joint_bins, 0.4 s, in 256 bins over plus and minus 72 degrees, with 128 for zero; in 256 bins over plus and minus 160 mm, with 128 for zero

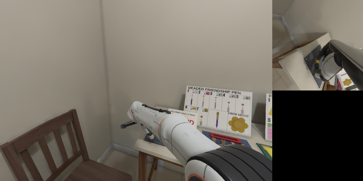R joints -23 10 98 -60 59 21, 657 104 23, 0 -42 -91, 100 0 0, 5, tips 25 46 155, 25 83 157, 9 62 96, -14 58 86, -30 57 78. Torso joints 230. Base. Camera 35 165 540, 94 8 -32, 8 -100 0

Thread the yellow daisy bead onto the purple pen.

143 110 136 165 106 75 0 128 130 127 127 128 127 128 129 126 128 129 125 128 128 126 128 128 128 128
